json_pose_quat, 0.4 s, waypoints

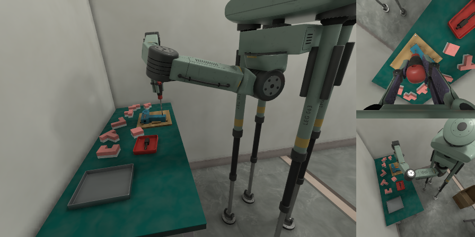R 346 -496 209, 0 0 -100, 99 14 0, 31. Base. Camera 828 260 414, -57 -72 -41, -76 65 -7
{"arm": {"position": [0.346, -0.496, 0.209], "rotation": [0.001, -0.656, -0.755, 0.000], "gripper": 0.031}, "base": [0.000, 0.000, 0.000]}

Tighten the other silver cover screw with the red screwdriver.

{"arm": {"position": [0.348, -0.498, 0.232], "rotation": [0.001, -0.408, -0.913, 0.000], "gripper": 0.023}}
